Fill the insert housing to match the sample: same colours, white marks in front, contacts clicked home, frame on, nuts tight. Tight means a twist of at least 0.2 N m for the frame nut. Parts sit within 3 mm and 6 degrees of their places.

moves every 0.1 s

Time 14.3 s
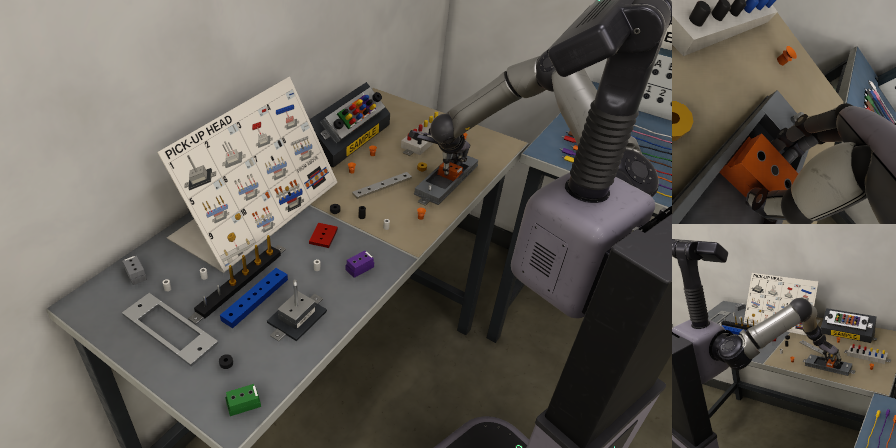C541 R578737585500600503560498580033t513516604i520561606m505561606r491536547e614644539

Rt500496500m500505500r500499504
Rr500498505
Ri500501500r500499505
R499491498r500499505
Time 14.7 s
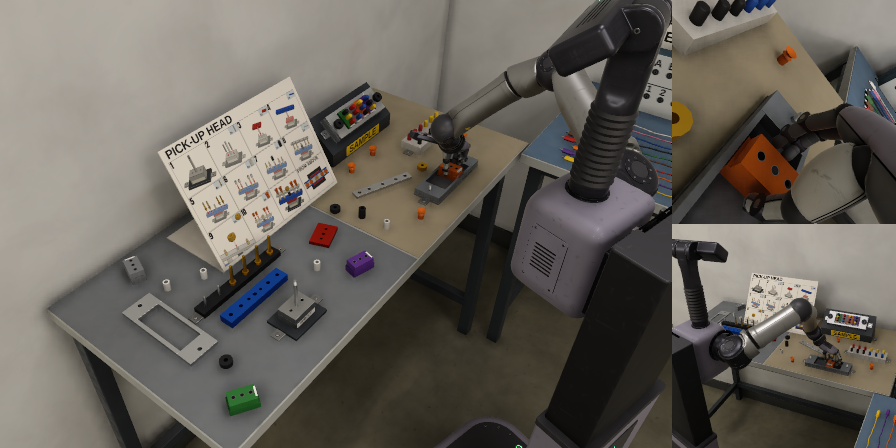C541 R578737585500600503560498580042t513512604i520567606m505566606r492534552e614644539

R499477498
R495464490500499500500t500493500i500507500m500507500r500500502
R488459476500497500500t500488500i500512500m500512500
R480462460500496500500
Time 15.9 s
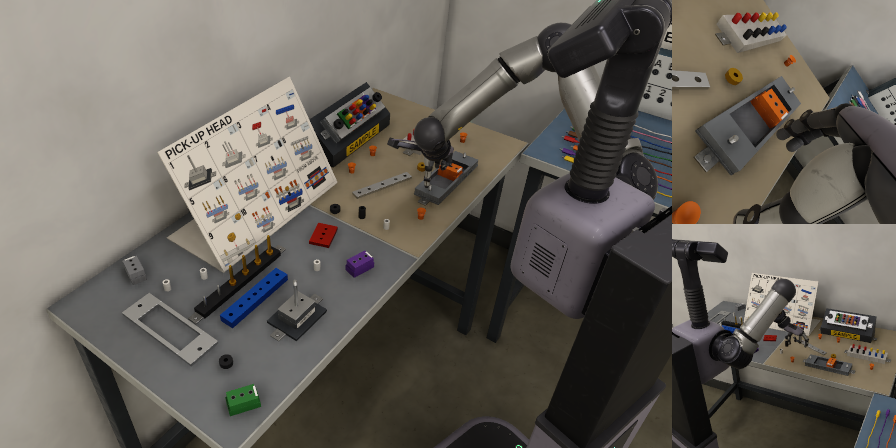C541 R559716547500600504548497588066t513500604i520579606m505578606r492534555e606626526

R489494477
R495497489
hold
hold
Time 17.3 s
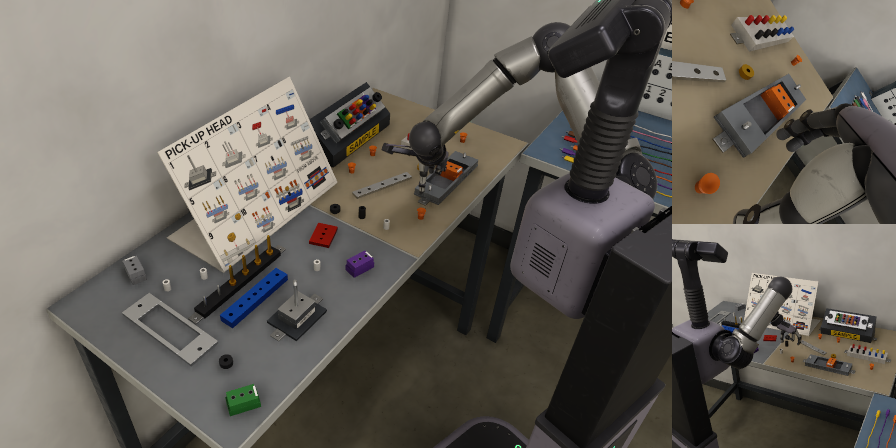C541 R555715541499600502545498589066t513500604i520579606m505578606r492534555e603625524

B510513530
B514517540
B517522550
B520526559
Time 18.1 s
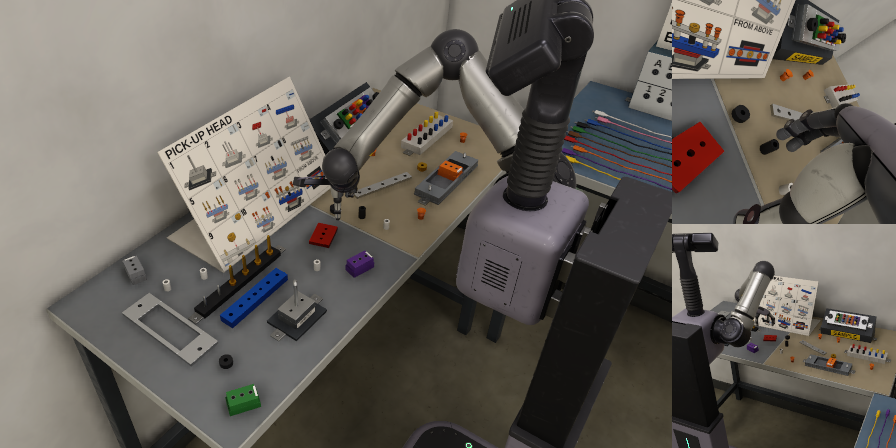C541 R500715515499600502515498599066t513500604i520579606m505578606r492534555e551625514

B526536581
B526536581
B526535580
B525534577
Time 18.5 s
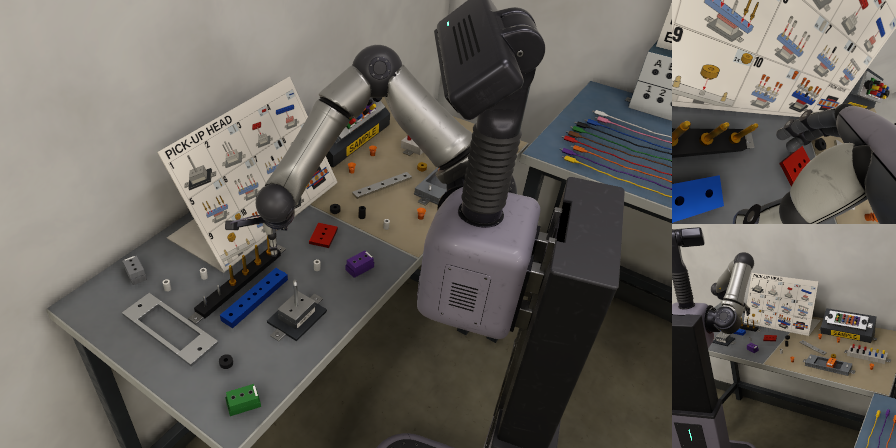C541 R466715485499600502491498600066t513500604i520579606m505578606r492534555e516625496

B523532572
B521529566
B519526559
B517522551
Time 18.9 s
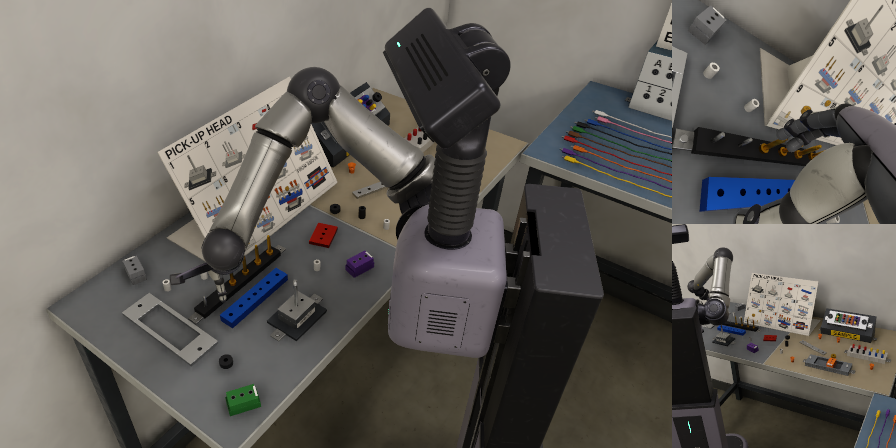C541 R444715454498600502472498596066t513500604i520579606m505578606r492534555e491625475

B514518542
B511513532
B507508521
B503504509
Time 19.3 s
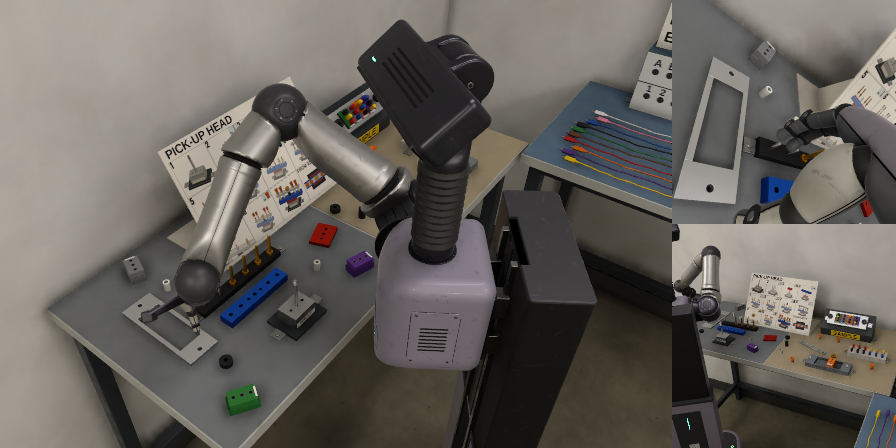C541 R435715438498600502463498593066t513500604i520579606m505578606r492534555e480625463

hold
hold
hold
hold
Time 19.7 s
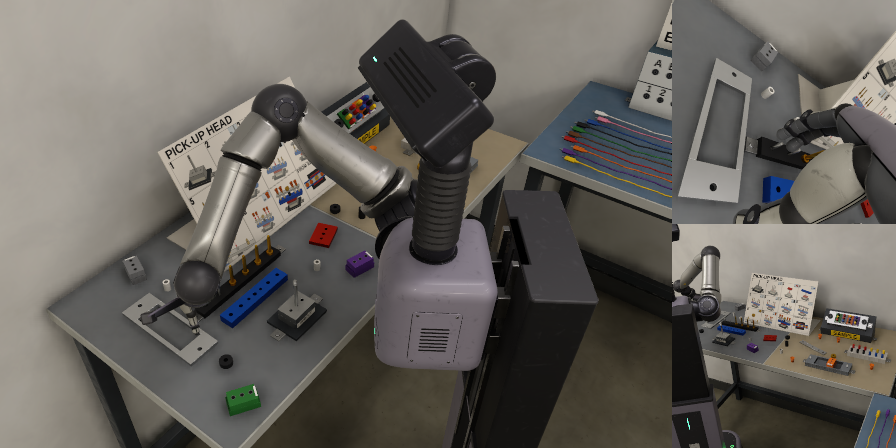C541 R435715437498600501462498592066t513500604i520579606m505578606r492534555e480625463

R490502511500499500500
R479504523500498500500
R468506537500496500500
R460508546500495500500
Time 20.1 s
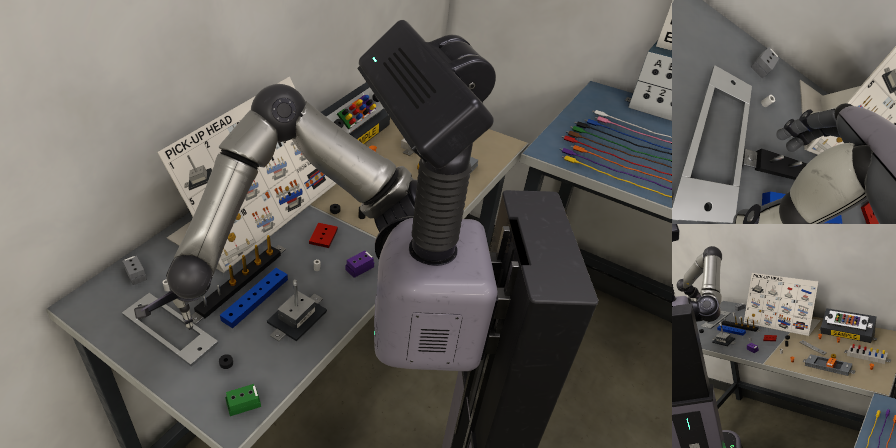C541 R430716443498600501460498592066t513500604i520579606m505578606r492534555e479627466

R456509551500495499500
R455510552500495499500
R455509553500495500500
R455509553500495500500
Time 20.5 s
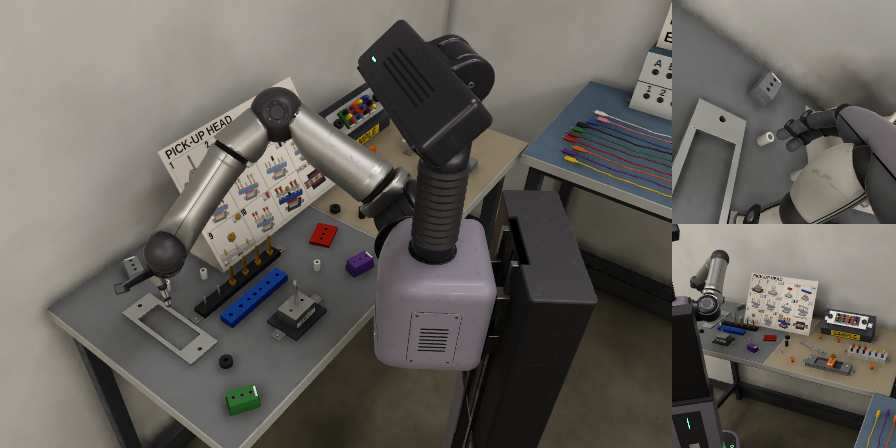C541 R415719459499600501455499589066t513500604i520579606m505578606r492534555e477632474

R455509553500495500500
R454509553500495500500
R454509553500495500500
R455509551500495500500
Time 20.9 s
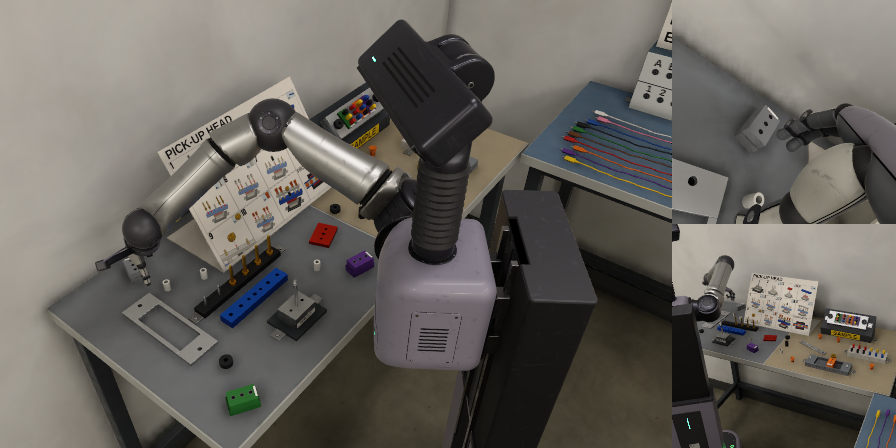C541 R400722476500600500450500587066t513500604i520579606m505578606r492534555e474641479

R461508545500495501500
R469506536500496501500
R481503522
hold
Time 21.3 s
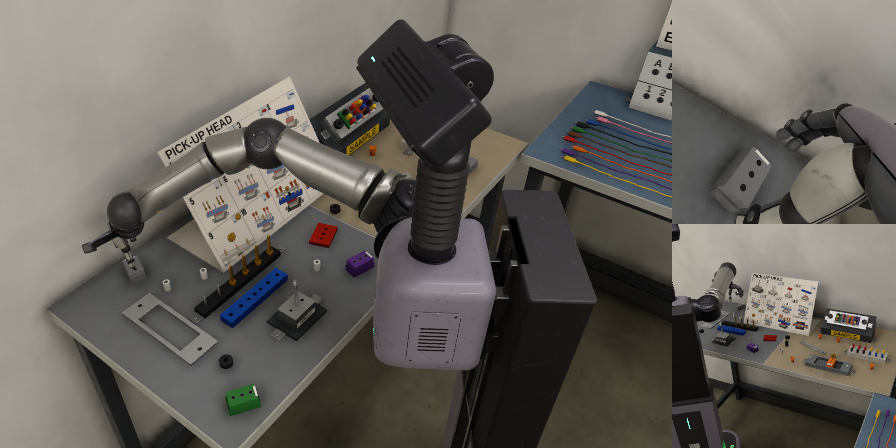C541 R389725488500600500447501585066t513500604i520579606m505578606r492534555e471651480

R497499503
hold
hold
hold
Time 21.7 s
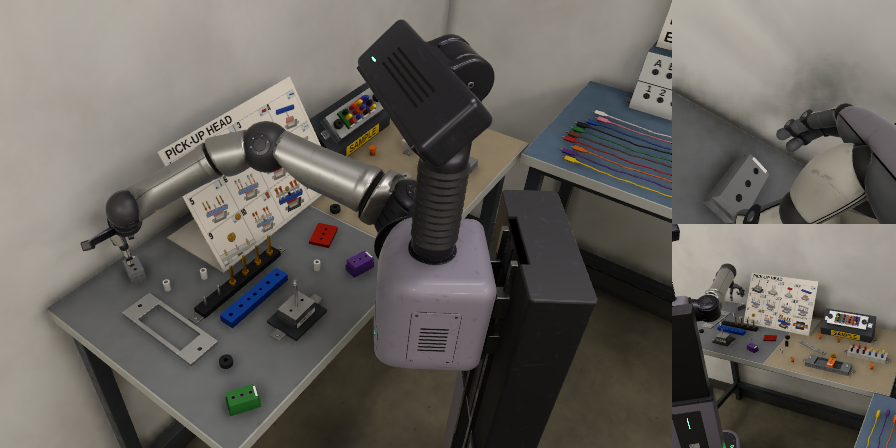C541 R388725490500600500446500584066t513500604i520579606m505578606r492534555e471652480

R502510502
R503520505
R504527507500501500500
R504527507
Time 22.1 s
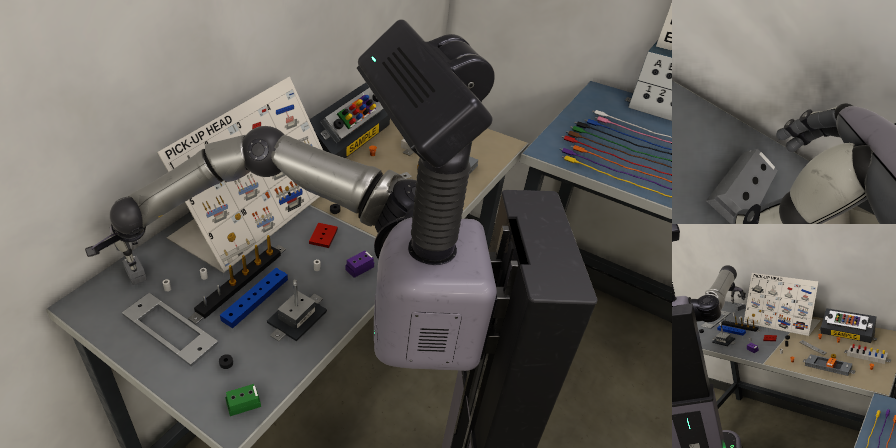C541 R389731491500600500447500585066t513500604i520579606m505578606r492534555e470655480

R503525505
R503521502
R502514500
hold
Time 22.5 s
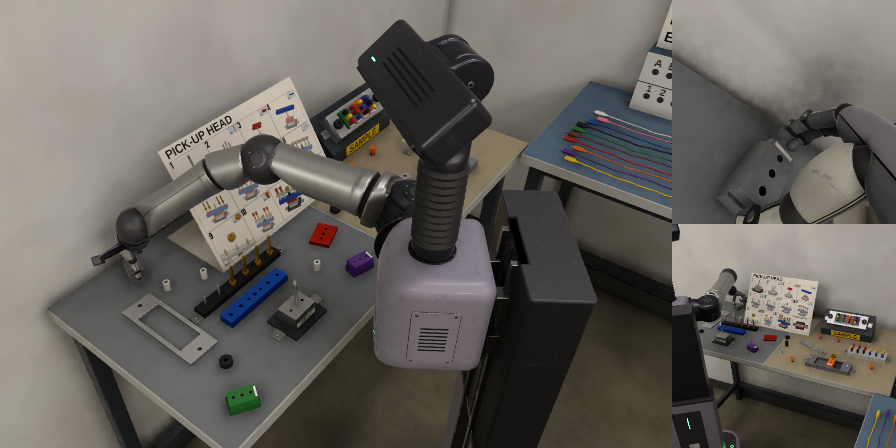C541 R389738492500600500447500585066t513500604i520579606m505578606r492534555e470659480

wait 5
R501498498
hold
hold
hold
R501498499t500505500i500497500m500495500
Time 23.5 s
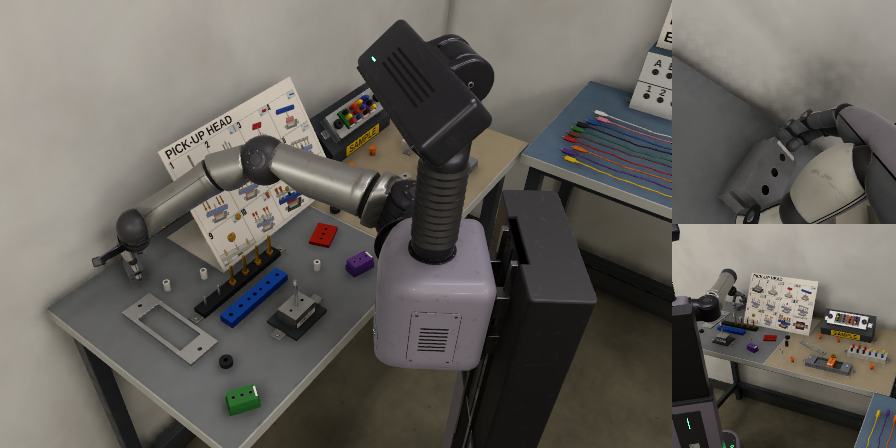C541 R389738492500600500447500585066t513500604i520579606m505578606r492534555e469659480

hold
Rt500505500i500497500
Rt500505500i500497500m500495500
Rt500505500i500497500m500495500
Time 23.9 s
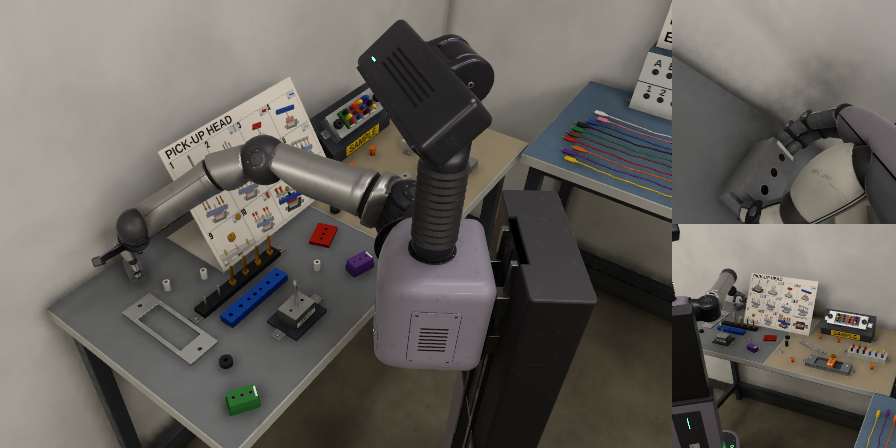C541 R389738492500600500447500585054t513506604i520575606m505572606r492534555e469659480

Rt500505500i500497500m500495500
Rt500505500i500497500m500495500
Rt500499500i500497500m501500500
Ri500497500
Ri500496500
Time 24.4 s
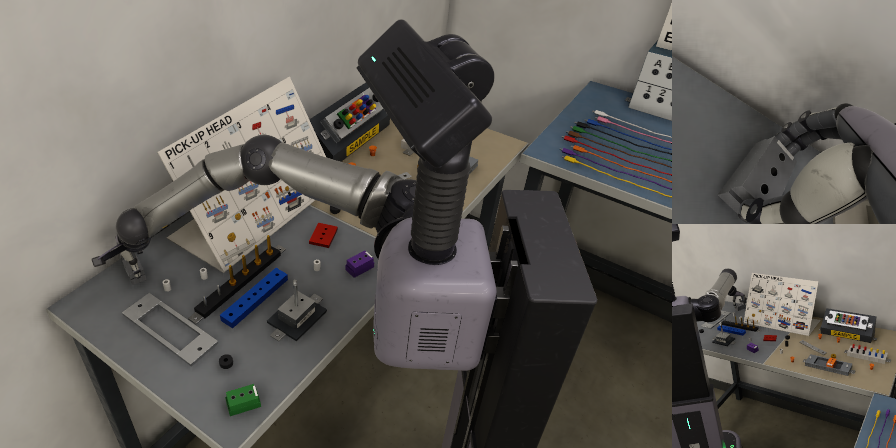C541 R389738492500600500447500585051t513507604i520571606m505570606r492534555e469659480

Ri500496500
Ri500496500
Rt500509500i500498500m499496499
Rt501518498i499495499m499492498r500500498
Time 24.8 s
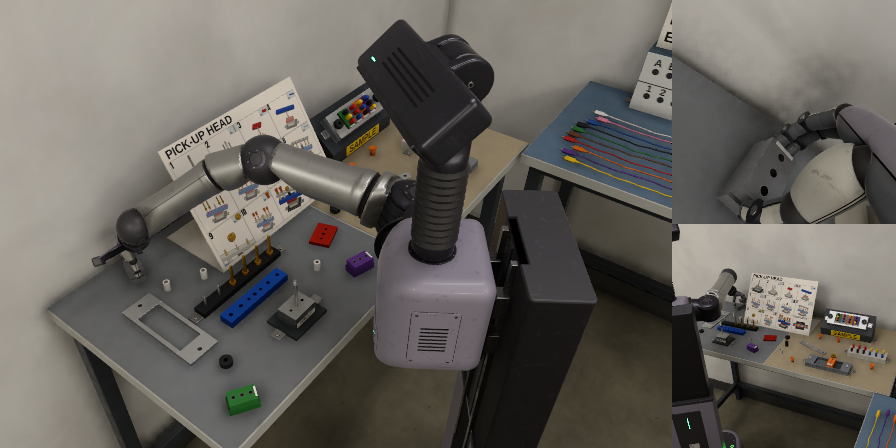C541 R389738492500600500447500585049t513507605i520569606m505569605r492534555e469659480

Rt501524497i499491499m499489498
Ri499490499r500500497
R501490499t501522496i499487498m500487497
R501475499r500500498
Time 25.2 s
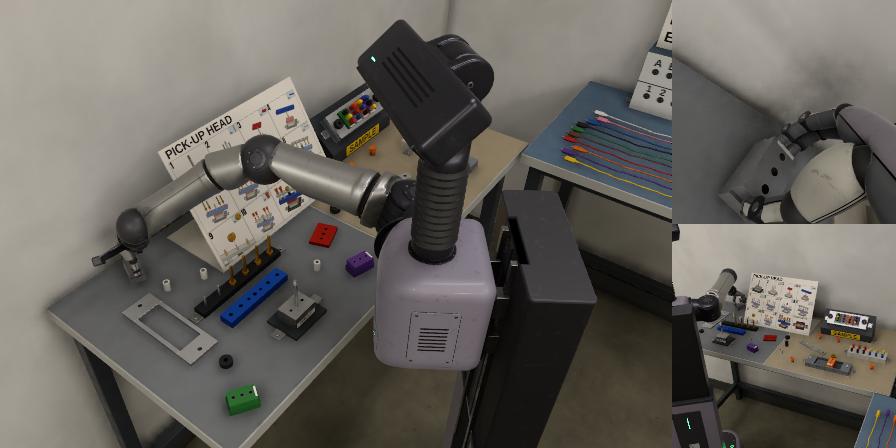C541 R389737492500600500447500585046t513509604i520568605m505568605r492534552e470659480

R502459498r500500498
R505449497
R510450496500504500500i499489499m500489498r500500498
R515460494500511499500
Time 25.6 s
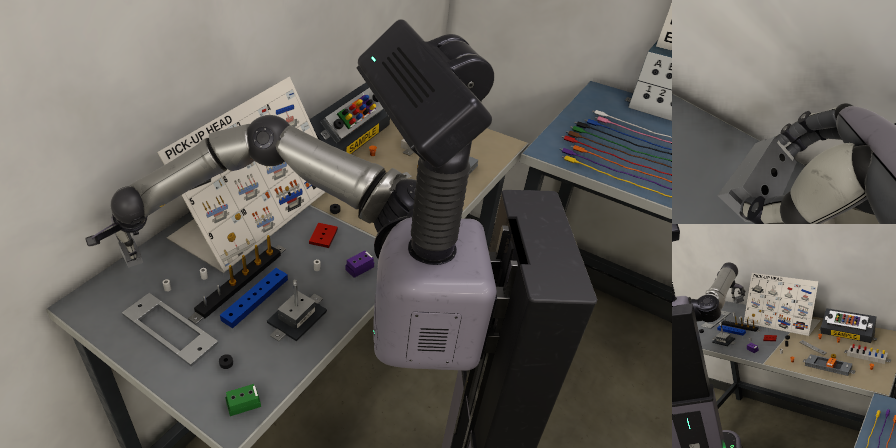C541 R390724492500600500448500585046t513509604i520568605m505568605r492534550e472650482

R521473492500518499500r500501498
R526482490499522499500
R529487489499524499500
R531489489499525500500m500488497r500501499
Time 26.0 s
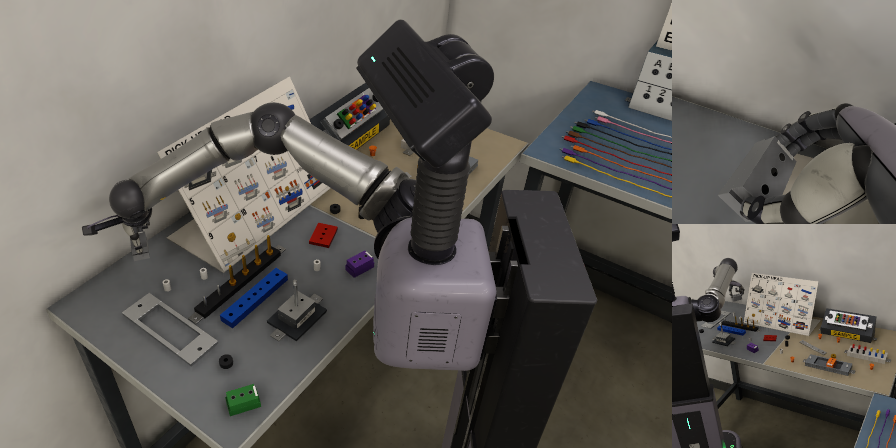C541 R397717489500600499467501594046t513509604i520568605m505568605r492535548e475644482

R532490489499526500500
R533490488499526500500
R533490488499526499500
R533491489499526499500e506487497
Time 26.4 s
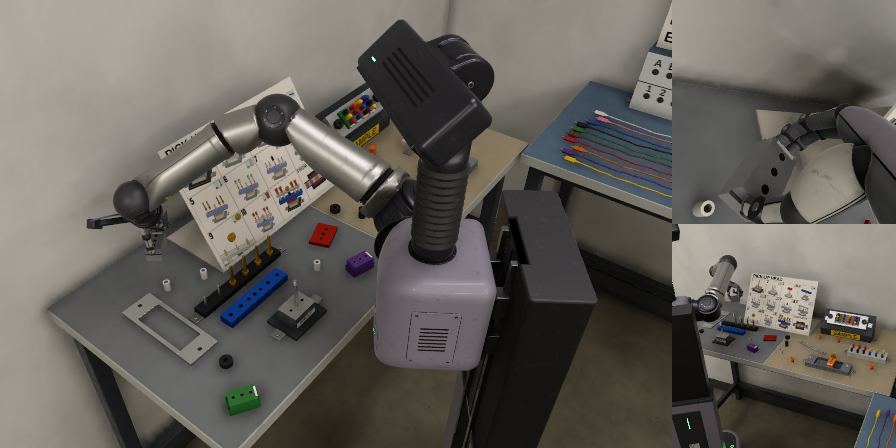C541 R409714486500600497498503600046t513509604i520568605m506568605r491535548e477639481

R533490492499526499500
R534490495499526500500
R534489499499526500500
R535489503499525500500
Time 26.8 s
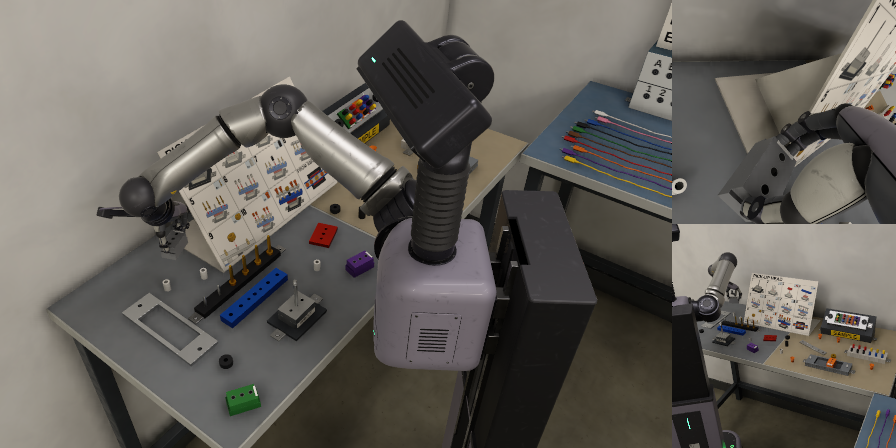C541 R419711485498600496527504596046t513509604i520568605m506568605r491535548e479635482

R535489508499525500500
R536488512499525500500
R533489513499526500500
R528490513499526500500
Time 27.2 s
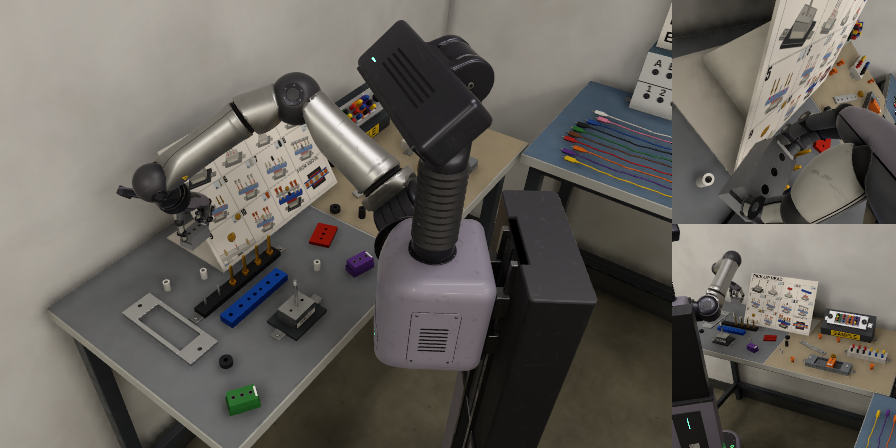C541 R429708488497600496549505587046t513509604i520568605m506568605r491535548e485632487

R524492512499526500500
R520492512499525500500
R520493512499525500500
R519492513500525501500
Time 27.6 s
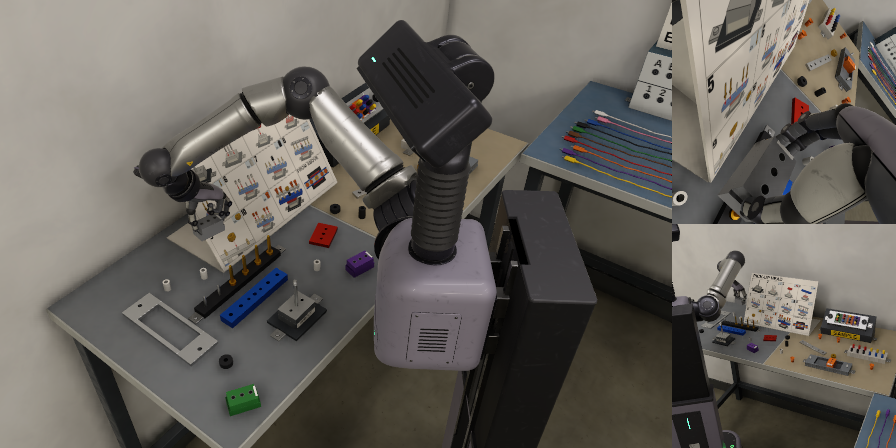C541 R435706493495600495572507569046t513509604i520568605m506568605r491535548e488632491

R520492514500526501500
R520492515500526501500
R520492517499526501500
R520492517499525501500
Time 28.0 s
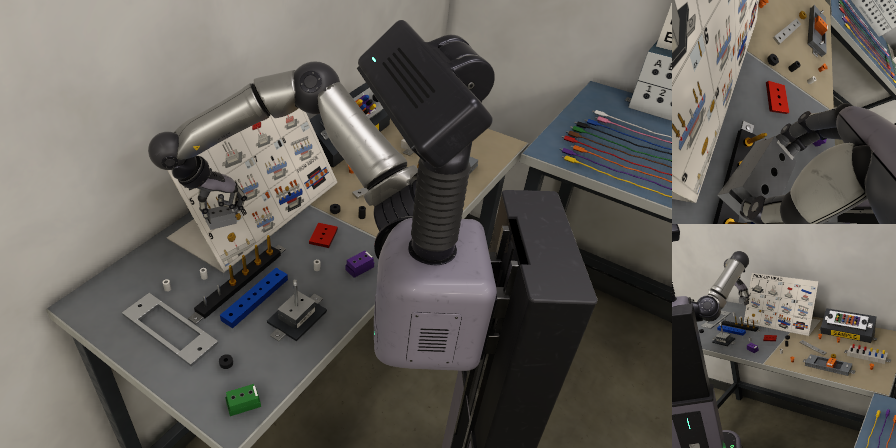C541 R442704498493600497590508543046t513509604i520568605m506568605r491535548e492631495

R520492518499525501500
R520492519500525501500
R520492521500526501500
R521492521500526500500
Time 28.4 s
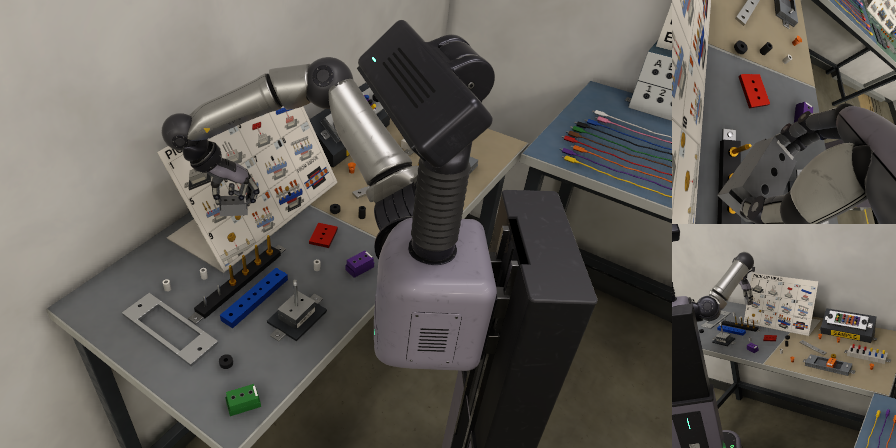C541 R447702504491600498598509520046t513509604i520568605m506568605r491535548e498632501

R520492522500525500500
R520492522500524501500
R516493518500519501500t500523496r500501499
R510495511500512501500
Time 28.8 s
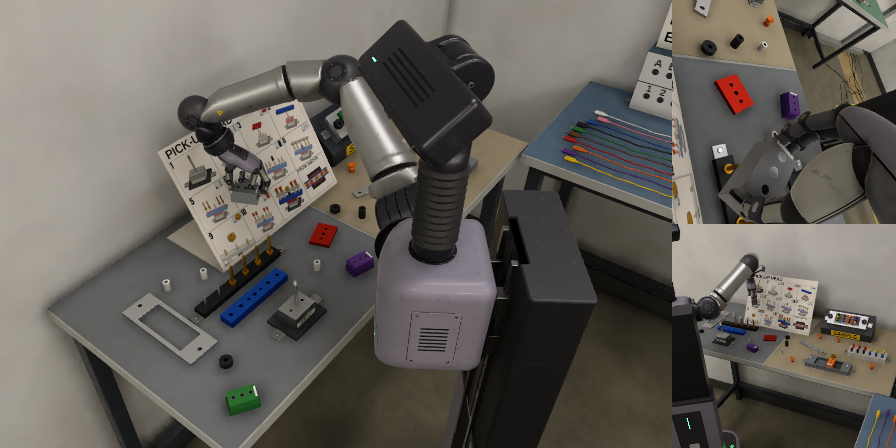C541 R454699512490599500599510491046t513509604i520568605m506568605r491536547e504633505

R505497504500506500500
hold
hold
hold
hold
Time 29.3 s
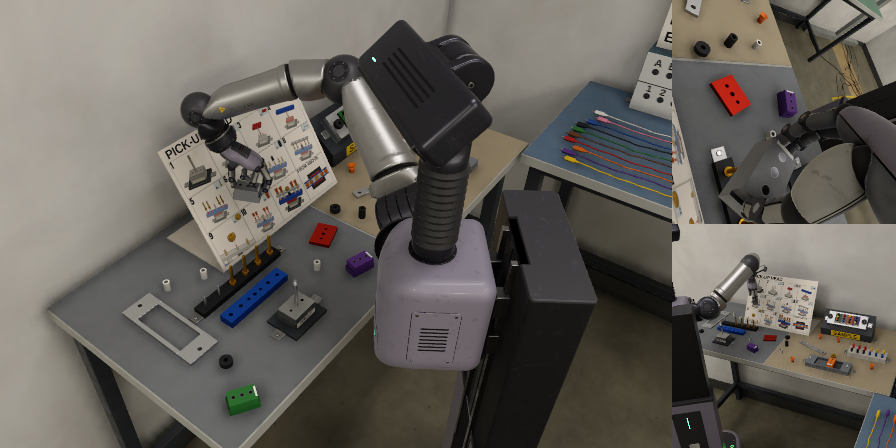C541 R454699513490599501599510488046t512509604i520568605m506568605r491536547e505633506

B495495492
B487487479
B478478465
R506499503 B470470452
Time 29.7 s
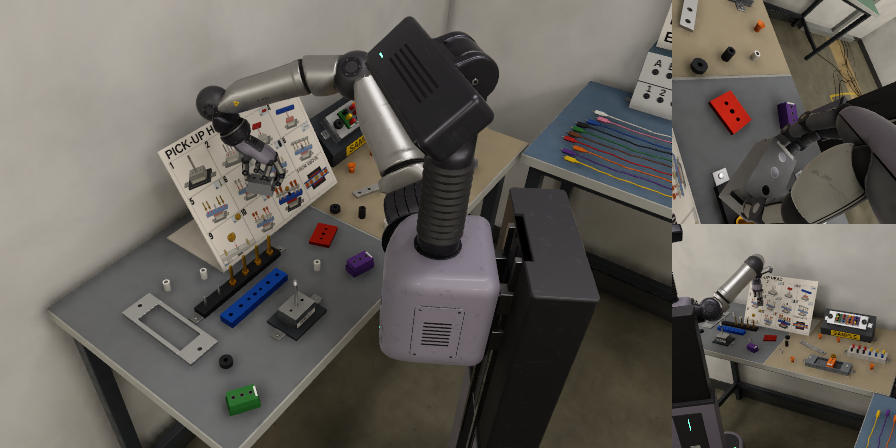C541 R464699522490600502598510483046t512509604i520568605m506568605r491536547e516633513

B462463440
B457458432
B454456427
B453456426
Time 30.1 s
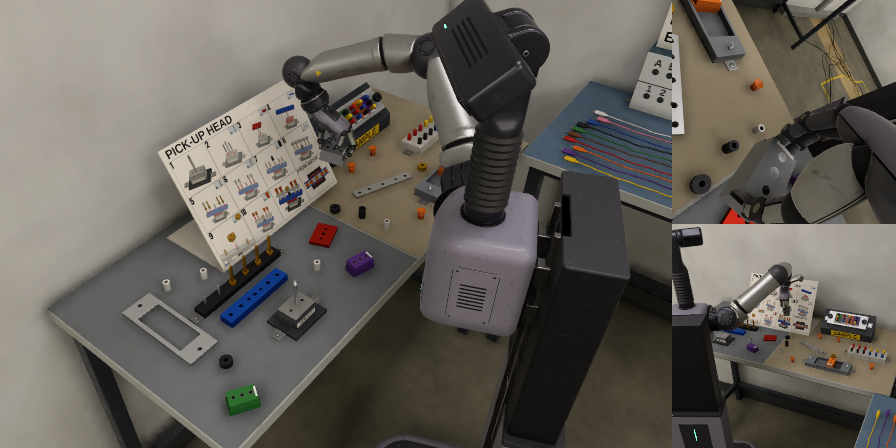C541 R507699553490599503593510464046t512509604i520568605m506568605r491536547e555633533

Rt502523496m499488497 B454457427
B457460433
B463465441
B470471452
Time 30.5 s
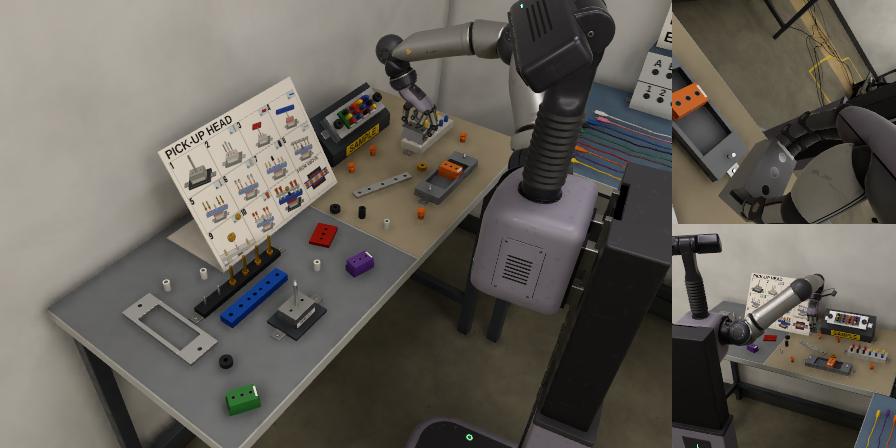C541 R550699572491599505585510448046t512509604i520568605m505568605r491536547e598633545

B479479465
B488488481
hold
hold
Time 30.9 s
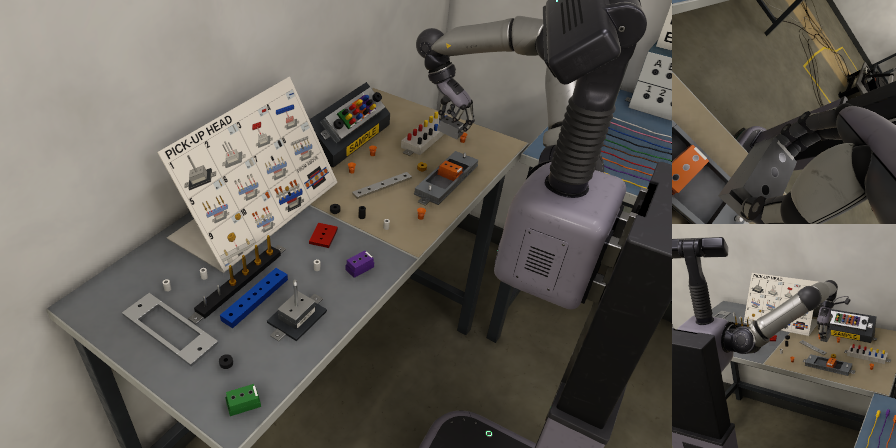C541 R573699578491599506580511441046t512509604i520568605m505568605r491536547e613633547

hold
hold
hold
hold
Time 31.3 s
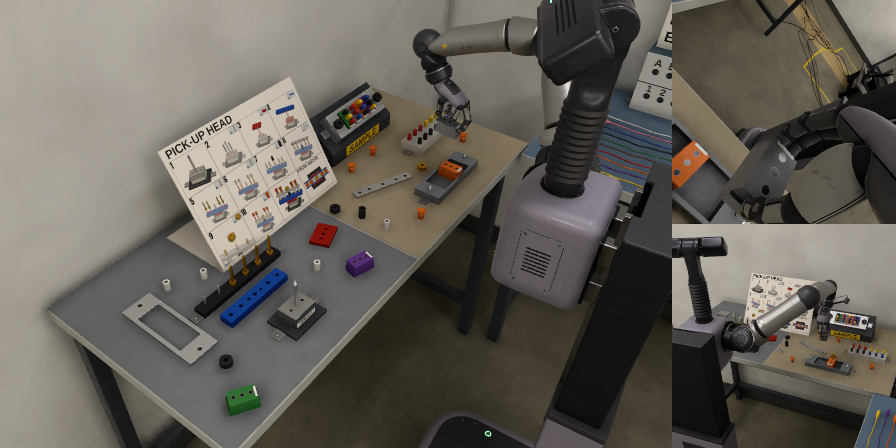C541 R571699579491599506580510441046t512509604i520568605m505568605r491536547e612633547

hold
hold
R500511499
R501524499
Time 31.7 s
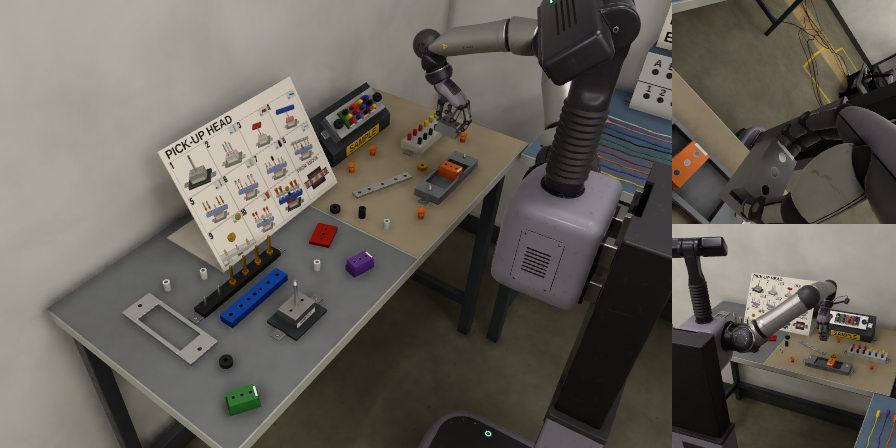C541 R572699579491599506580510441046t512509604i520568605m505568605r491536547e612633548

R502539499
R502546499501501500500
R502544499
R502537499
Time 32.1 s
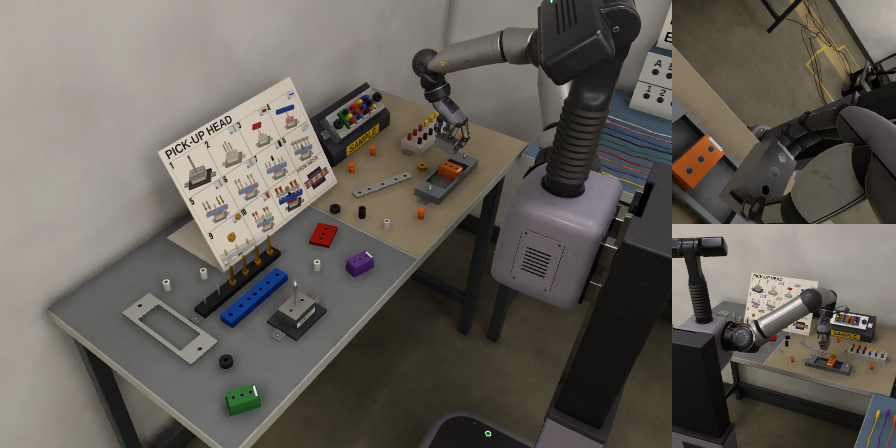C541 R572713579492599506580510441046t512509604i520568605m505568605r491536547e611638550

R502523499
hold
R500503498
hold
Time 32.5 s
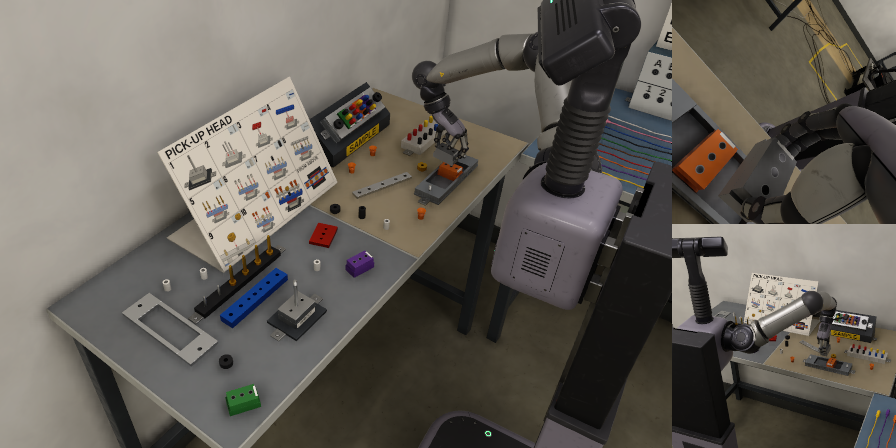C541 R573719579491599506580511441046t512509604i520568605m505568605r491536547e610640551

hold
hold
R500507498
R500516497499500499500
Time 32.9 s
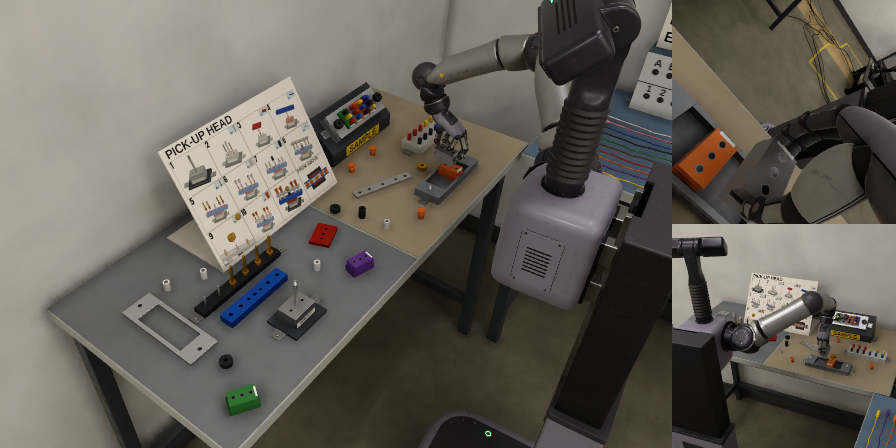C541 R572719579491599506580511441046t512509604i520568605m505568605r491536547e610640551

R500522497
R500523498
R500516499
hold
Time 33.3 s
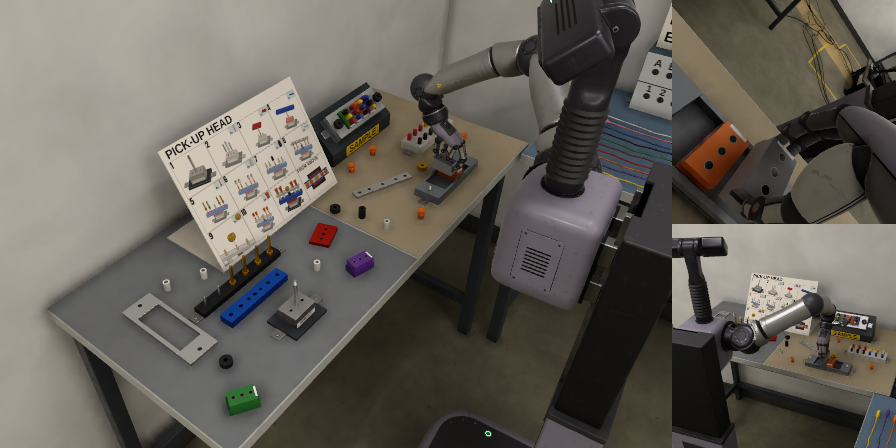C541 R573727578492600505580509440046t512509604i520568605m505568605r491536547e608643552

hold
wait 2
R500500499500500501500
R500502499
R501505499
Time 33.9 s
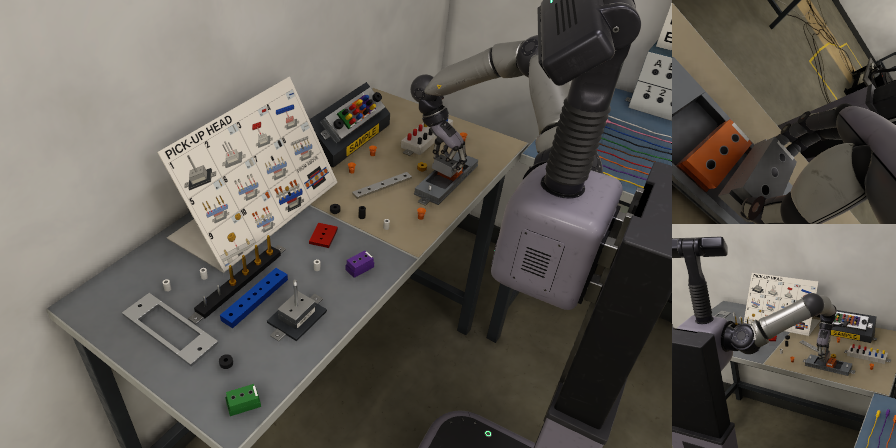C541 R573728578492600505580510440046t512509604i520568605m505568605r491536547e608644553

R501508499
R501509499
R501509500
R501509500
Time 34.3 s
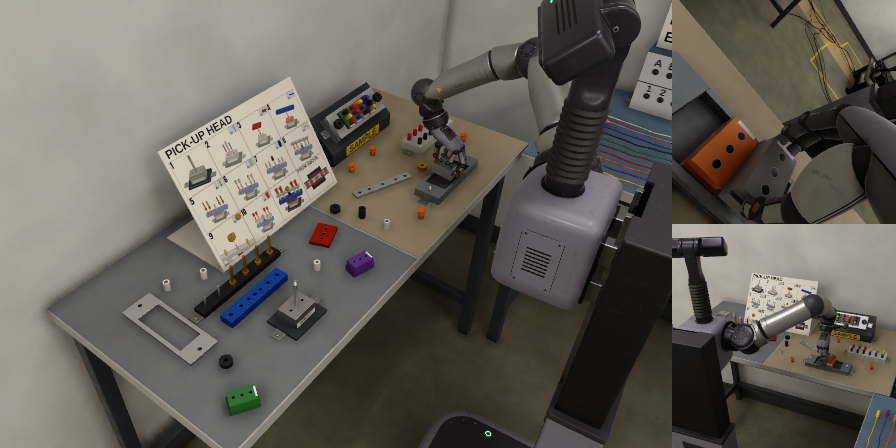C541 R573731578491599505580510440046t512509604i520568605m505568605r491536547e607645553

R501508500
R502505498
R502503497
R502501497500500499500
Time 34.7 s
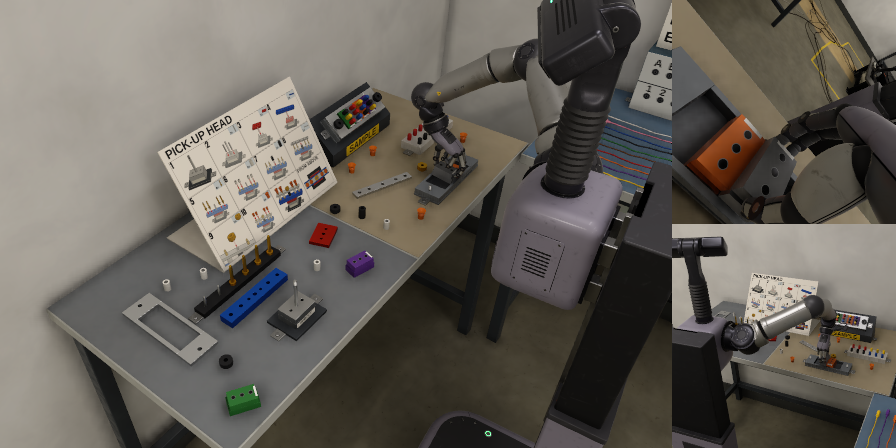C541 R573733578491599505580510440046t512509604i520568605m505568605r491536547e607646553

R501500498499500498500
R499502500497500496500
R498504501495500494500
R498508501495500494500
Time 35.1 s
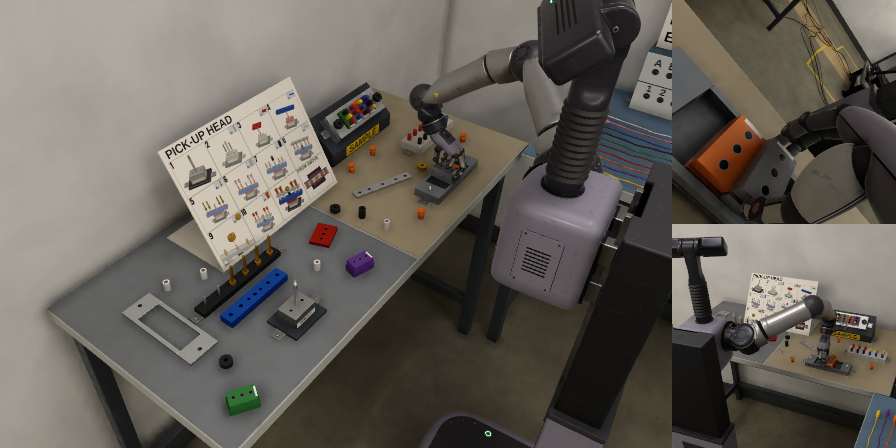C541 R573734578495600503580506440046t512509604i520568605m505568605r491536547e604647554

R498510501496500495500
R498509500
hold
hold
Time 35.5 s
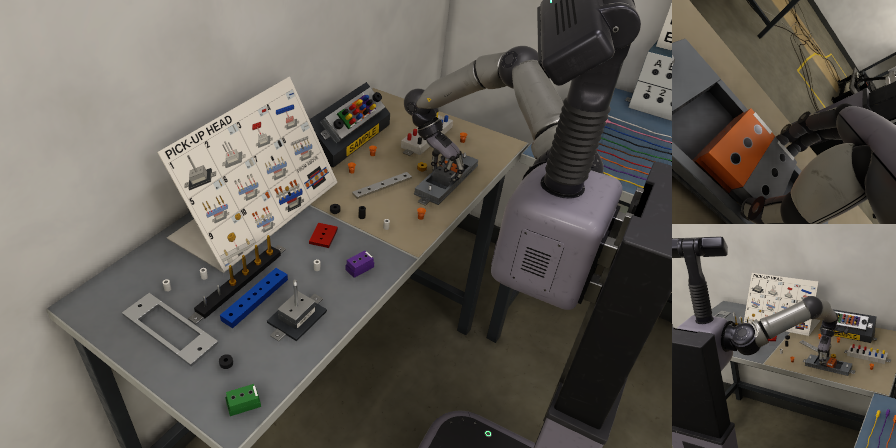C541 R573737579499600499580500440046t512509604i520568605m505568605r491536547e600650554

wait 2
Rt501512499i500494499m500494499
R500499499t500499500i500499500m500499500
Rt500498500i500501500m500501500
Rt500498500i500503500m500503500
Rt500497500i500504500m500504500
Rt500494500i500508500m500507500r500499502
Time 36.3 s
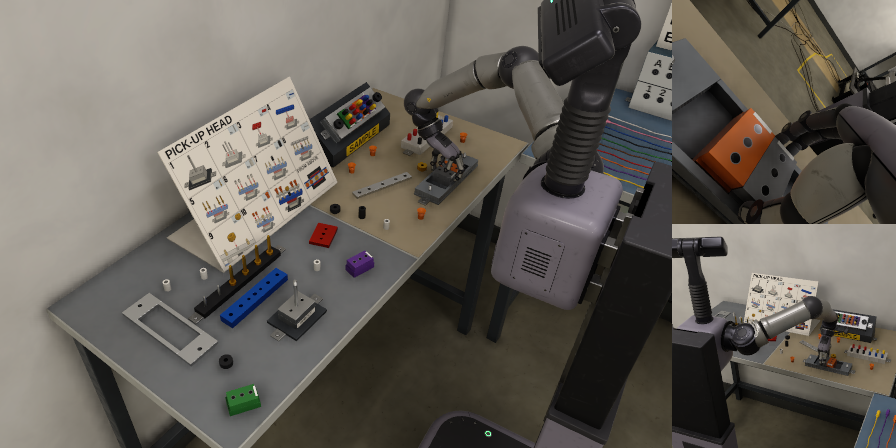C541 R573737579499600499580500440053t513506604i520571605m505571605r491536547e600650554

Rt500495500i500506500r500499504
Rt500498500r500499504
R500490498r500499505
R499475497r500499504
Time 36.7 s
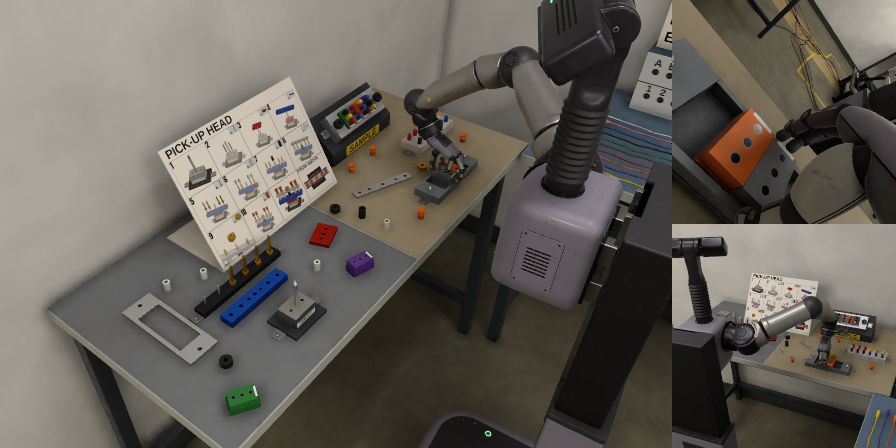C541 R573737579499600499580500440062t513501604i520577605m505576605r492535551e600650554

R494465490500497499500t500498500i500502500m500502500r500499504
R486465479500491500500t500498500
R476474466500485500500
R468485456500480500500
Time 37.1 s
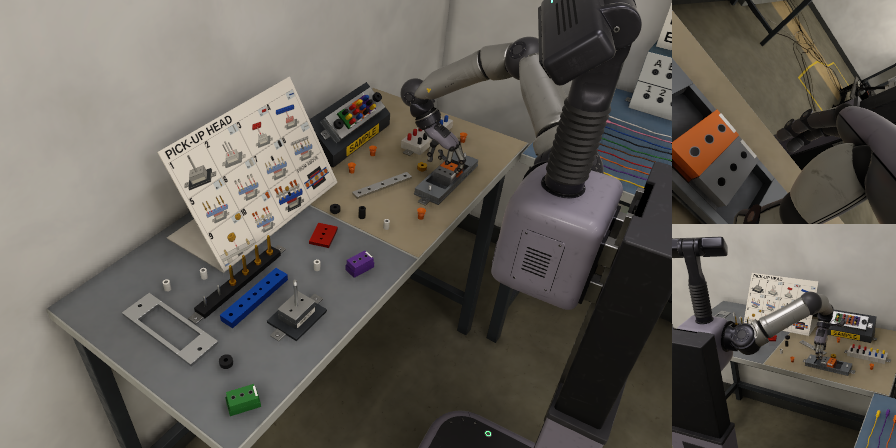C541 R569726574499600499584500446066t512500604i520578605m505578605r492534555e601644552

R463493449500477499500
R460497445500475499500
R460499444500475500500
R460499444500475500500
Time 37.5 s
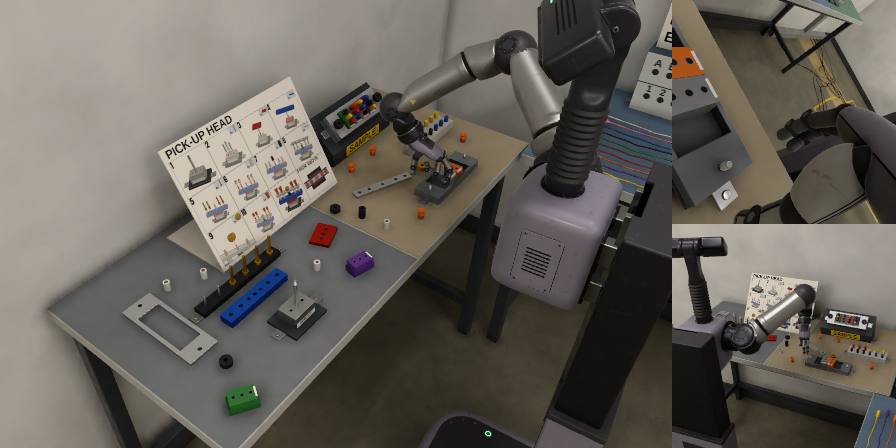C541 R559725560500600500594500467066t512500604i520578605m505578605r492534555e592639548

R460500444500475501500
R460500443500474500500
R460500443500474500500e456494473
R460499443500475500500e456496470
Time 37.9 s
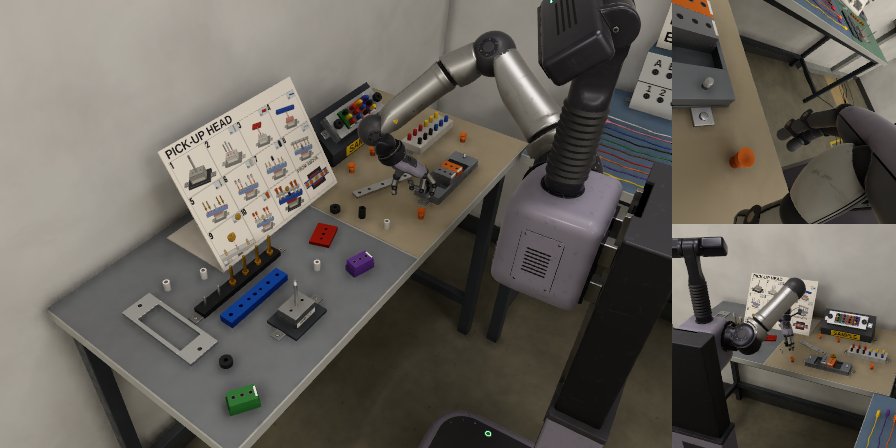C541 R546725542500600500600500494066t512500604i520578605m505578605r492534555e579637541

R460499443499475500500e457498467
R460499443499475501500
R460500443500475501500
R459499443500475501500
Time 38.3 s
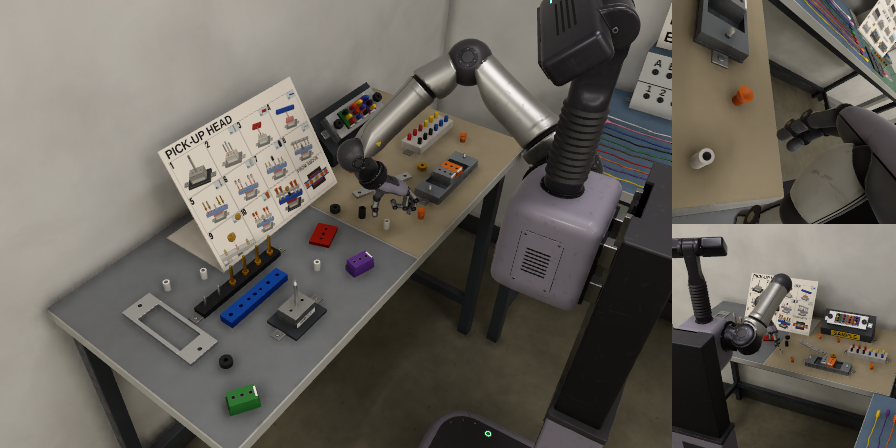C541 R532725522500600500597500526066t512500604i520578605m505578605r492534555e565637530

R460500444500475500500
R461500445500474500500
R466504450500477500500
R473509460500482501500
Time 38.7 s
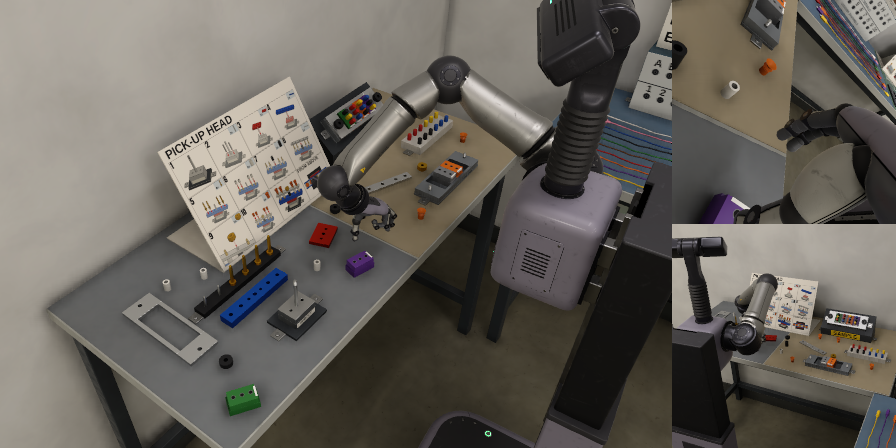C541 R520725504500600501586499551066t512500604i520578605m505578605r492534555e554640517

R482511473500489501500
R490508485
hold
hold
